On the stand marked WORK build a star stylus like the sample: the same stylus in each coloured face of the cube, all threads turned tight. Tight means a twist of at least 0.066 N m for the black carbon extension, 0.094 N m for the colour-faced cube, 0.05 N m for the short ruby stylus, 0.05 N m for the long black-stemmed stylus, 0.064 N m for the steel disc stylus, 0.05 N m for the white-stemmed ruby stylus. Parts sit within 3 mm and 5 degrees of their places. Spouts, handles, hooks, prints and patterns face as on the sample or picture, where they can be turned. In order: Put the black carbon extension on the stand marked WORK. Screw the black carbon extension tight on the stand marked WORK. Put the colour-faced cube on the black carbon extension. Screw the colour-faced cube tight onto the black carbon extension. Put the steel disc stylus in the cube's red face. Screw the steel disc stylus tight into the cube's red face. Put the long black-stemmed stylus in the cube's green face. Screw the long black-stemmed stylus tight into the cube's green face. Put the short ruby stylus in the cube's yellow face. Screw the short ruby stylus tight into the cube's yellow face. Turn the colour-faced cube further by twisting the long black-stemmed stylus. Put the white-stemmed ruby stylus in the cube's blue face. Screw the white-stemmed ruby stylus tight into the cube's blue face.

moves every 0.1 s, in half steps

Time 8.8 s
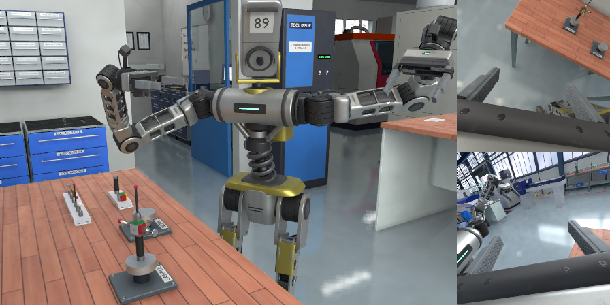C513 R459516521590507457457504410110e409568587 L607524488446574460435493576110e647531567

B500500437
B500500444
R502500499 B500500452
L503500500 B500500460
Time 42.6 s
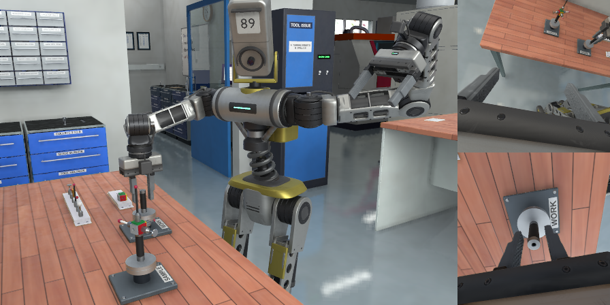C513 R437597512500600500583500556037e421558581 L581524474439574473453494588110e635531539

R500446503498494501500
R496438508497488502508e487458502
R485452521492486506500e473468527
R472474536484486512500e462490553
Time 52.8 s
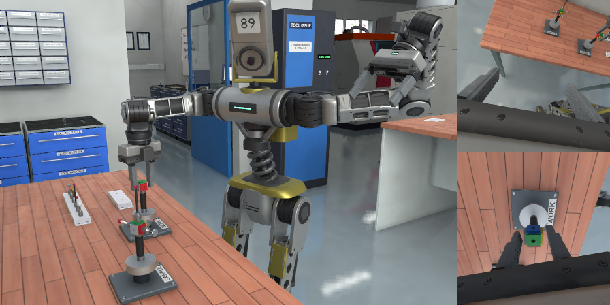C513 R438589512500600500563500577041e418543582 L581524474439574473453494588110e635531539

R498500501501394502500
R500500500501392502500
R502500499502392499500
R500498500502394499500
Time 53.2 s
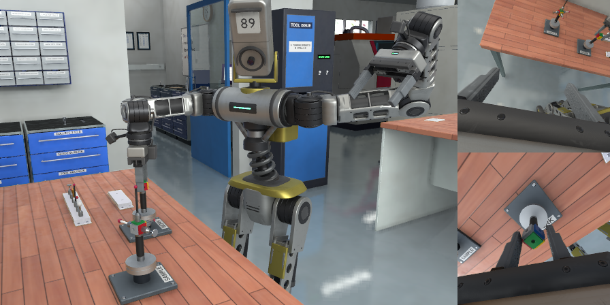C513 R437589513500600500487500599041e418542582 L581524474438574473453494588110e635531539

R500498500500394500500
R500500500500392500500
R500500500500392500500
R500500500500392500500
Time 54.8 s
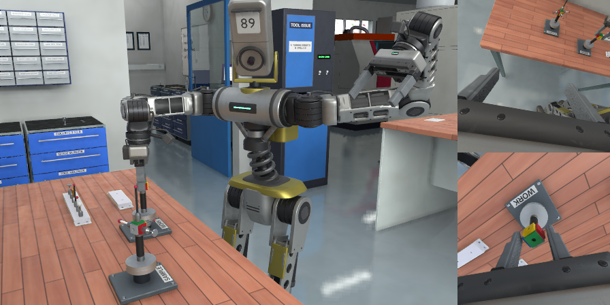C513 R437589513500600500526500403041e418540582 L581524474439574473453494588110e635531539

R500500500500442500484
R500500500500470500500
R500500500500490500500
R500500500500498500500
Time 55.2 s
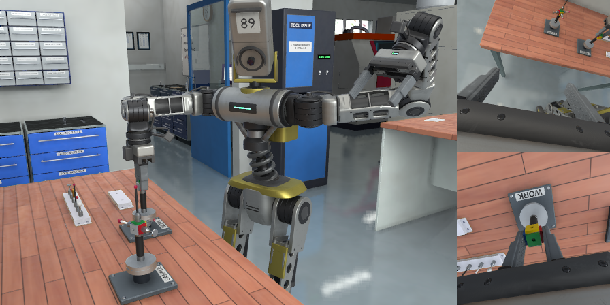C513 R437589512500600500551500414028e418540582 L581524474439574473453494588110e635531539

hold
hold
R500500500500546500500
R500500500500590500500
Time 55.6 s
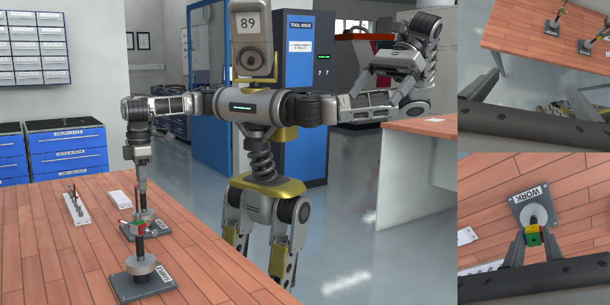C513 R437589512500600500530500404029e418540582 L581524474439574473453494588110e635531539

R500500500500606500500
R500500500500606500500
R500500500500606500500
R500500500500608500500
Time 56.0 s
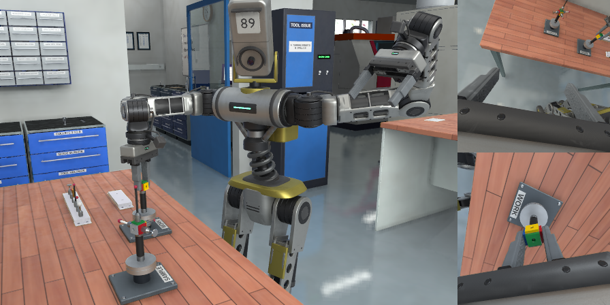C513 R437589512500600500451500413029e418541582 L581524474439574473453494588110e635531539

R500500500500608500500
R500500500500608500500
R500500500500608500500
R500500500501606502500
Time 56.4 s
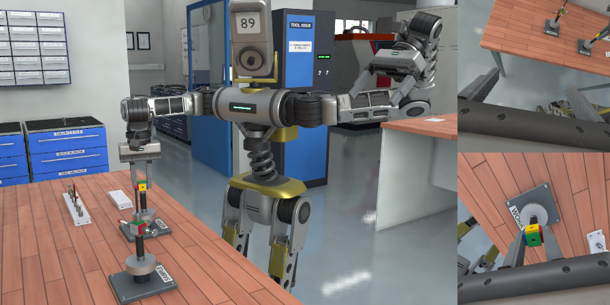C513 R438589513500600500403500476029e418541582 L581524474439574473453494588110e635531539

R500500500501606502500
R500498500500608500500
R500498500500608500500
R500498500500606500500
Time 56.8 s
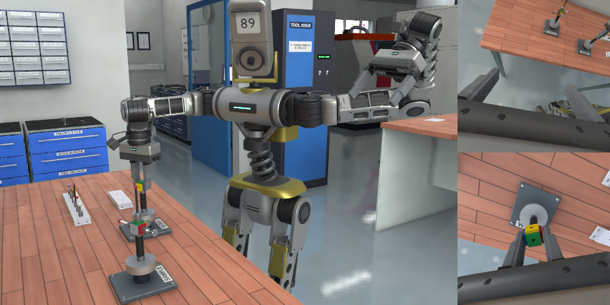C513 R438589513500600500416500555029e418542582 L581524474439574473453494588110e635531539

R500498500501606502500
R500498500501608502500
R498498501500608500500
R498498501500608500500
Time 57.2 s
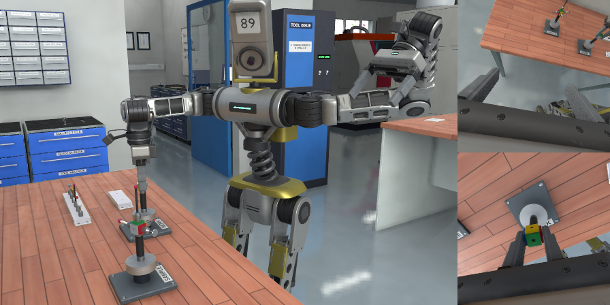C513 R438589512501600500483500599028e418542582 L581524474439574473453493588110e635531539

R498498501501608502500
R498498501501606502500
R498498501501606502500
R498498501501604502500
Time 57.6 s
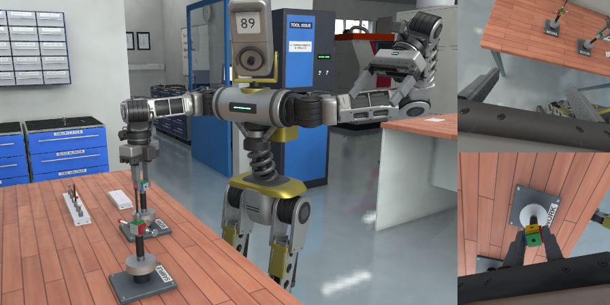C513 R438589512500600500560500580028e418543582 L581524474439574473453493588110e635531539

R498498501501580502500
R498498501501552502512
R498498501501526502500
R500500500500508500500
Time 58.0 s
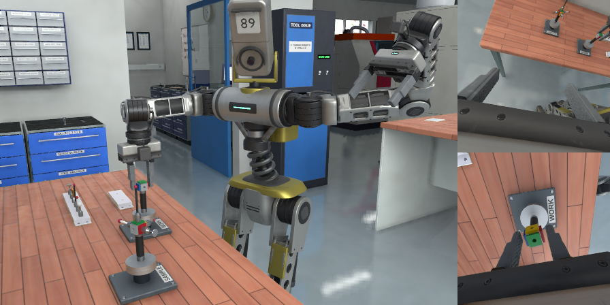C513 R437589513500600500583500555040e418543582 L581524474439574473453494588110e635531539

hold
hold
hold
R501500502500454500500
R500500500500408500500
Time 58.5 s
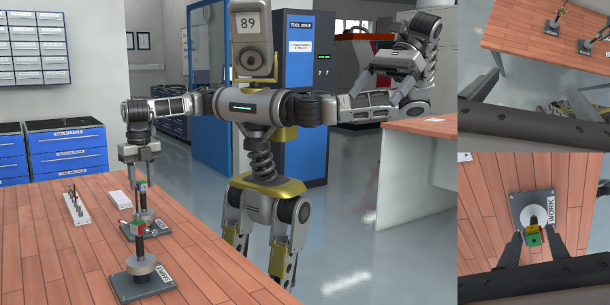C513 R437589513500600500575500567040e418543582 L581524474439574473453494588110e635531539

R500500500500392500500
R500500500500392500500
R500500500500392500500
R500500500500392500500
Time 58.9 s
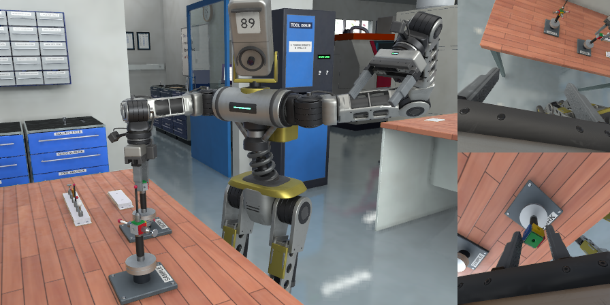C513 R437589513500600500502500600040e418542582 L581524474439574473453494588110e635531539

R500500500500392500500
R500500500500390500500
R500500500500390500500
R500500500500392500500
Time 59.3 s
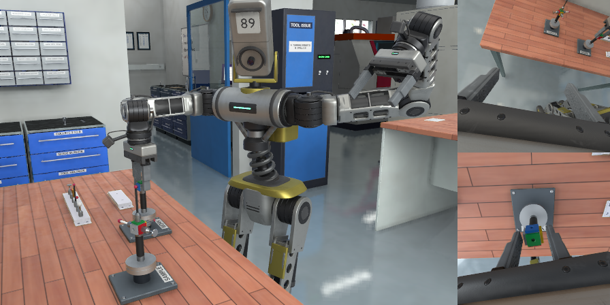C513 R437589513500600500427500569040e418542582 L581524474439574473453494588110e635531539

R500500500500392500500
R500500500500392500500
R500500500500392500500
R500500500500392500500
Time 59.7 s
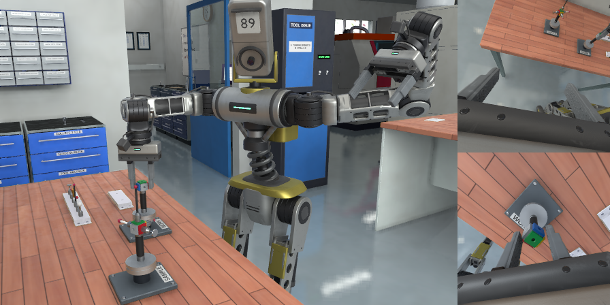C513 R437589513500600500400500493040e418541582 L581524474439574473453494588110e635531539

R500500500500392500500
R501500502500390500500
R501500502500390500500
R500500500502392499500
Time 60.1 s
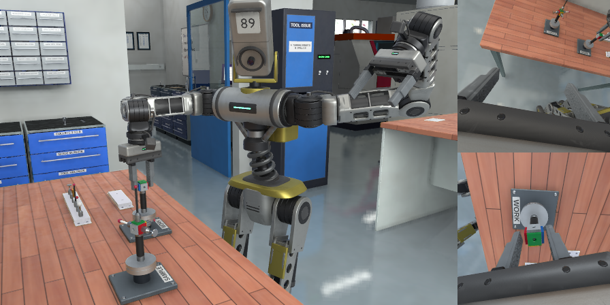C513 R438589513500600500438500421040e418541582 L581524474439574473453494588110e635531539

R500500500502392499500
R502500499500392500500
R500500500500392500500
R500500500500396500500
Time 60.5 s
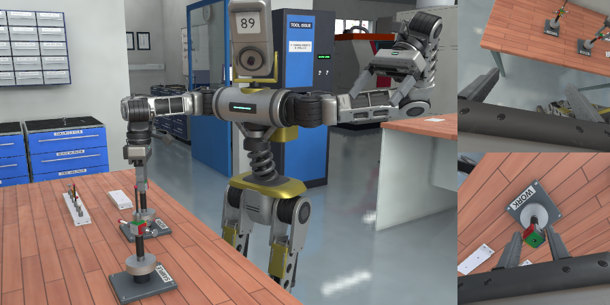C513 R438589513500600500516500401040e418541582 L581524474439574473453494588110e635531539

R500500500500418500500
R500500500500446500485
R500500500500474500500
R500500500500492500500
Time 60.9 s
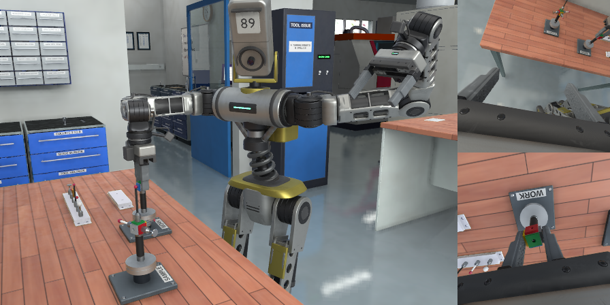C513 R438589513500600500557500418029e418540582 L581524474439574473453494588110e635531539

hold
hold
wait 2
R500500500500546500500
R500500500500592500500
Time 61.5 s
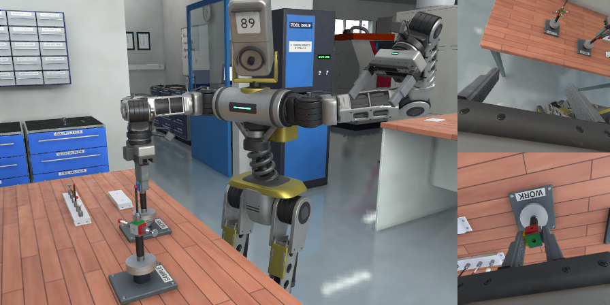C513 R438589513500600500545500411029e418540582 L581524474439574473453494588110e635531539

R500500500500608500500
R498500501500608500500
R498500501500608500500
R500500503500610500500
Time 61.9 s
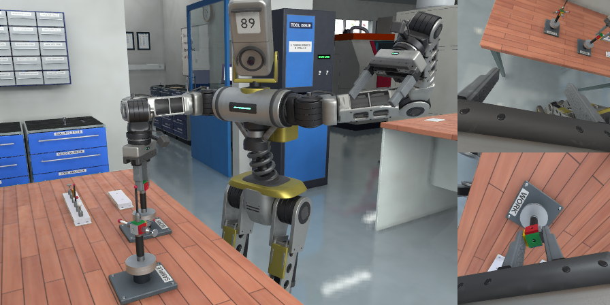C513 R438589512500600500465500406029e418541582 L581524474439574473453493588110e635531539

R500500503500610500500
R500500503500608500500
R500500503500608500500
R500500503500610500500
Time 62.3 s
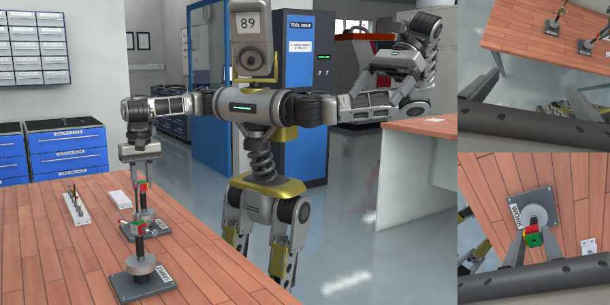C513 R438589512500600500407500463029e418541582 L581524474439574473453493588110e635531539

R500500503501610502500
R500500503501608502500
R500500503500608500500
R502500503500610500500
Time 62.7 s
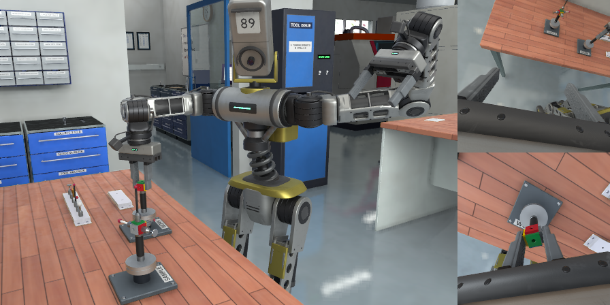C513 R437589512500600500410500543029e418542582 L581524474439574473453493588110e635531539

R502500503501610502500
R502500503500608500500
R502500503500608500500
R501500502502608499500
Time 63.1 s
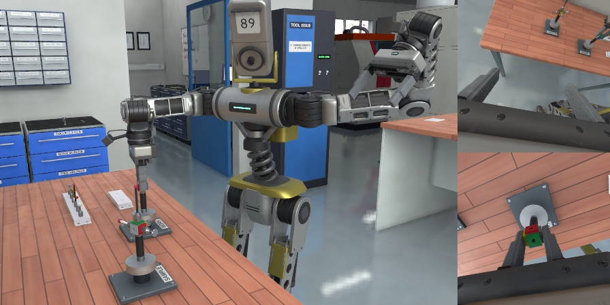C513 R437589512500600500472500596029e418542582 L581524474439574473453493588110e635531539

R501500502500608500500
R501500502500608500500
R501500502500608500500
R501500502500604500500
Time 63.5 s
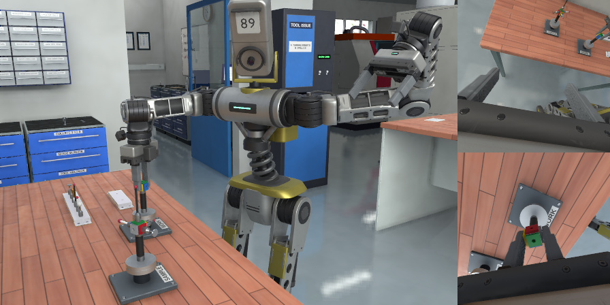C513 R437589513500600500551500586029e418543582 L581524474439574473453494588110e635531539

R503500500500582500500
R503500500500554500512
R501500502500526500500
R501500502500508500500
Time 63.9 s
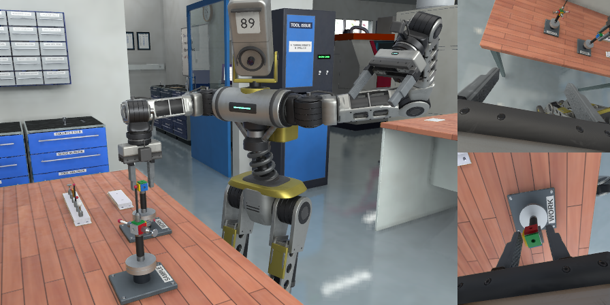C513 R438589513500600500583500555041e418543582 L581524474439574473453494588110e635531539

hold
hold
hold
hold
R500500500500454500500
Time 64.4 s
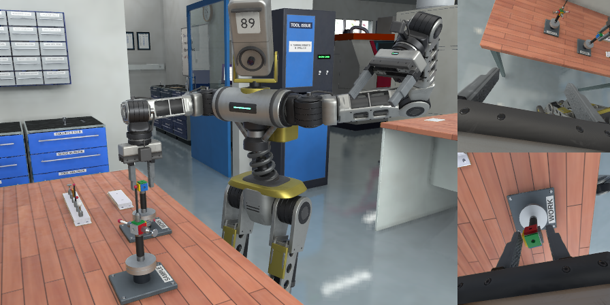C513 R438589513500600500581500559041e418543582 L581524474439574473453494588110e635531539

R499500498500408500500
R499500498500392500500
R500500500500392500500
R500500500500392500500
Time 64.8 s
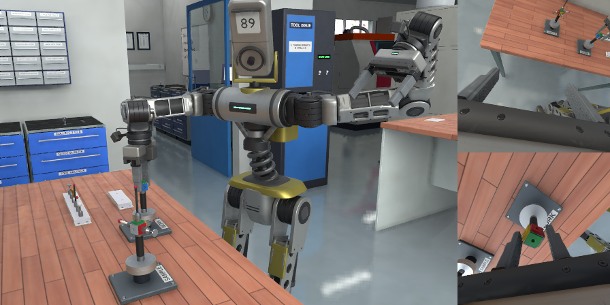C513 R438589513500600500513500599041e418543582 L581524474439574473453494588110e635531539

R500500500500392500500
R500500500502390499500
R500498500502390499500
R502498499500392500500
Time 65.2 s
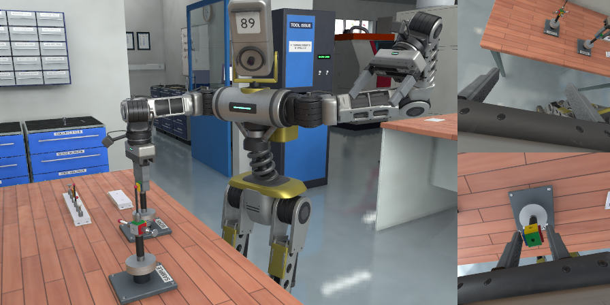C513 R438589513500600500435500576041e418542582 L581524474439574473453494588110e635531539

R500500500500392500500
R500502500500392500500
R500500500500392500500
R500500500500390500500
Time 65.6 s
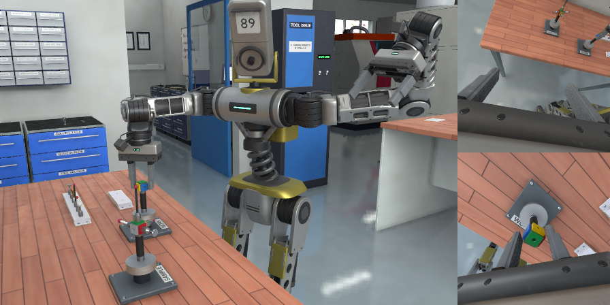C513 R438589513500600500400500504041e418541581 L581524474439574473453494588110e635531539

R500500500499390498500
R500500500499392498500
R499500498500392500500
R499500498500392500500
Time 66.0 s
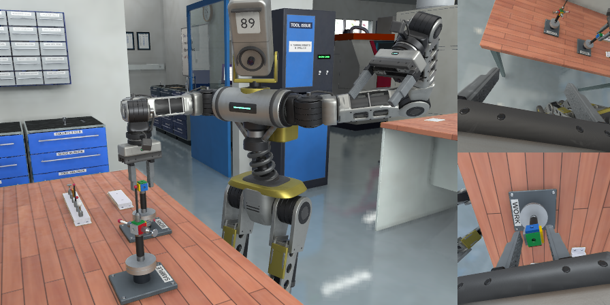C513 R438589512500600500430500429041e418541582 L581524474439574473453494588110e635531539

R500500500500392500500
R500500500500392500500
R500500500500390500500
R500500500500390500500
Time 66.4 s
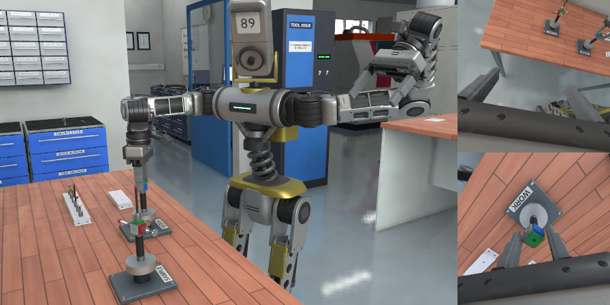C513 R438589512500600500506500400041e418541582 L581524474439574473453494588110e635531539

R500500500500396500500
R500500500500420500500
R500500500500448500485
R500500500500474500500
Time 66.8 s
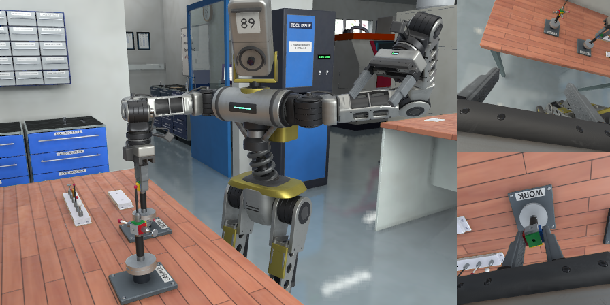C513 R437589512500600500555500417029e418541582 L581524474439574473453494588110e635531539

R500500500500492500500
hold
hold
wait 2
R500500500502546499500
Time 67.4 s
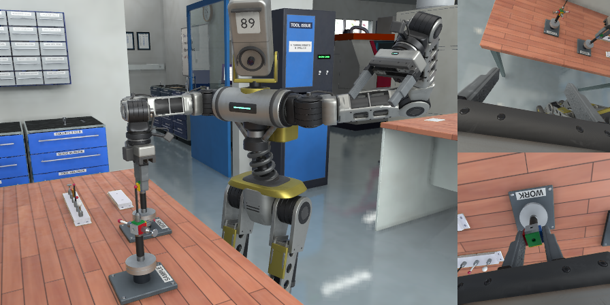C513 R437589512500600500553500415029e418541582 L581524474439574473453494588110e635531539

R500500500500592500500
R501500502500606500500
R500500500500608500500
R500500500500610500500
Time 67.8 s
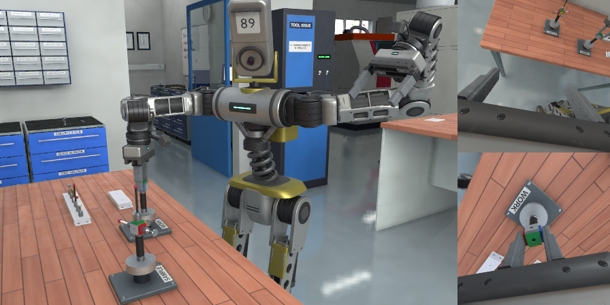C513 R437589512500600500475500403028e418541582 L581524474439574473453494588110e635531539

R502500499500608500500
R502500499500608500500
R502500499500608500500
R500498500500608500500
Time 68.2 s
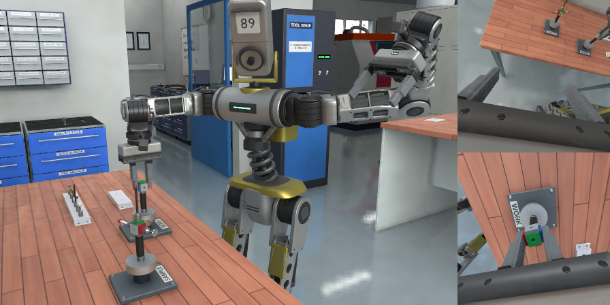C513 R437589513500600500412500453028e418541582 L581524474439574473453494588110e635531539

R500498500500610500500
R500498500500610500500
R500498500500608500500
R499498498500608500500
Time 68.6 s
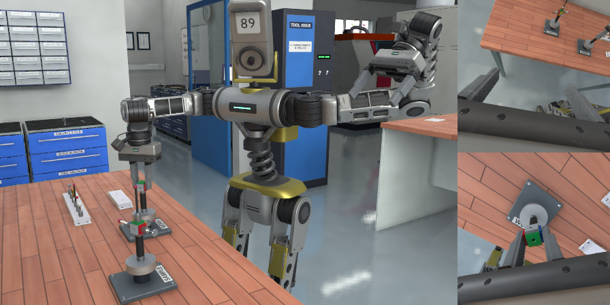C513 R438589513500600500406500534028e418542582 L581524474439574473453494588110e635531539

R499498498500610500500
R499498498500610500500
R499498498500608500500
R499498498500608500500
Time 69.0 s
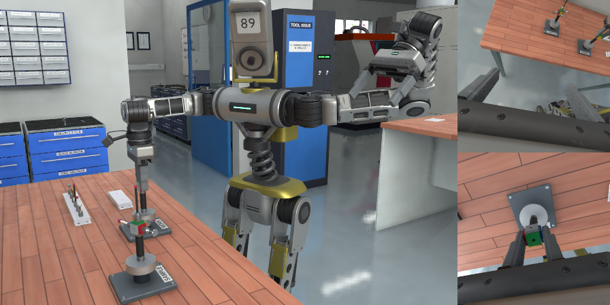C513 R438589513500600500461500592028e418542582 L581524474438574473453494588110e635531539

R499498498500608500500
R500498500500610500500
R500498500500610500500
R500498500500608500500
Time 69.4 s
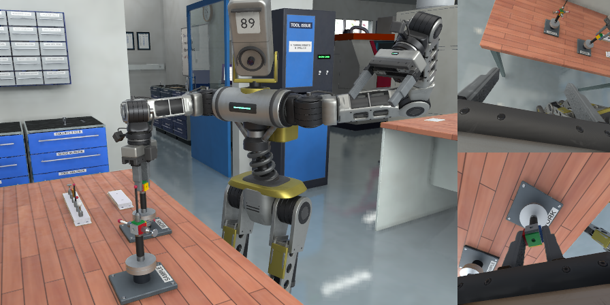C513 R438589512500600500542500591028e418543582 L581524474439574473453494588110e635531539

R500498500501604502500
R500498500500580500500
R498498501500552500512
R500498500500528500500
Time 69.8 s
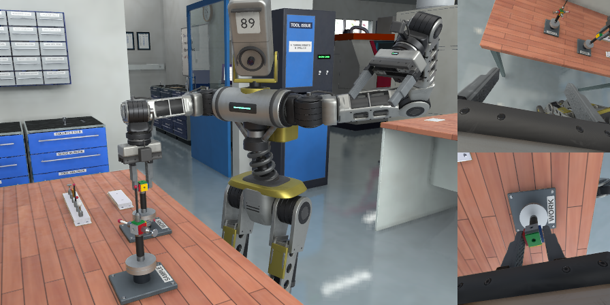C513 R437589512500600500582500557041e418543582 L581524474439574473453494588110e635531539

hold
R500500500
hold
hold
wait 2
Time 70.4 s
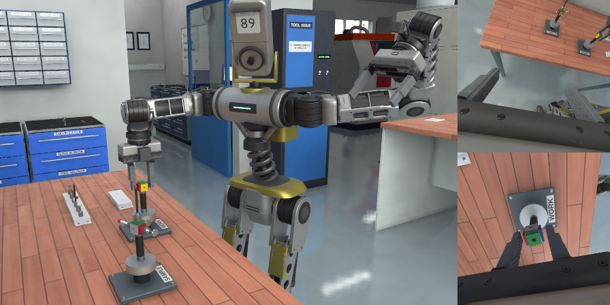C513 R438589512500600500583500555040e418543581 L581524474439574473453494588110e635531539

R500500500500460500500
R500502500500420500500
R500502500500406500500
R500500500500406500500
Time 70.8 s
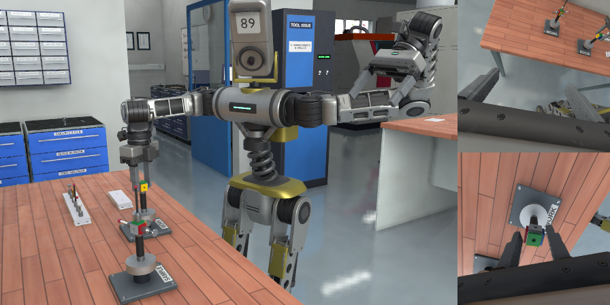C513 R438589512500600500540500592040e418543581 L581524474439574473453494588110e635531539

R500500500500406500500
R500500503500404500500
R500500503500404500500
R500500500500410500500
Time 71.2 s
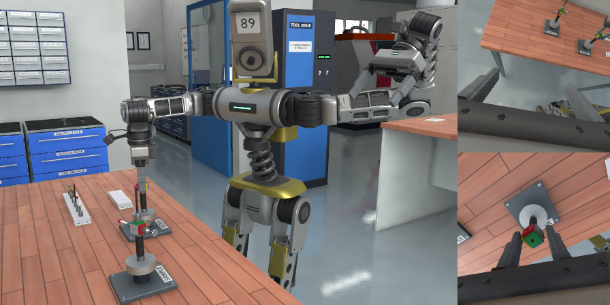C513 R437589513500600500469500595040e418542582 L581524474439574473453494588110e635531539

R500500500500430500500
R500500500500454500485
R500500500500476500500
hold
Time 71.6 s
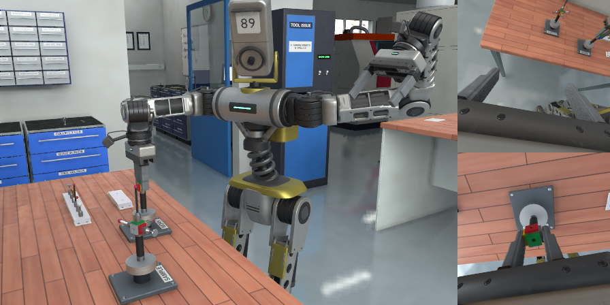C513 R438589513500600500442500582029e418542582 L581524474439574473453493588110e635531539

hold
hold
hold
R500500500500540500500
R500500500500582500500
